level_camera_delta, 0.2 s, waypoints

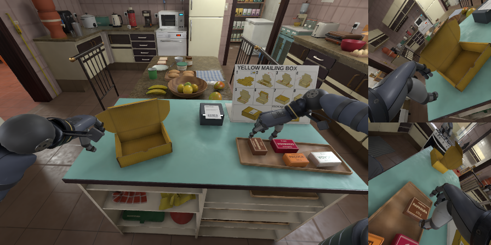R 324 455 452, -10 99 9, -99 -11 0, 49, tips 15 3 124, 15 91 125, 6 44 75, -10 40 67, -22 39 60. L -287 363 344, -9 97 21, 2 21 -98, 45, tips 15 -17 125, 23 -76 126, 6 -77 126, -10 -41 66, -21 -39 60. Base. Head -19 40. Camera 536, 0 64 77, 100 0 0

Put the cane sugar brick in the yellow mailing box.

R499523499500500500501t500500500i500500500m500500499r500500500l500500500 L500500500500500500501t500500500i500500500m500500500r500500499l500500500 B500500500
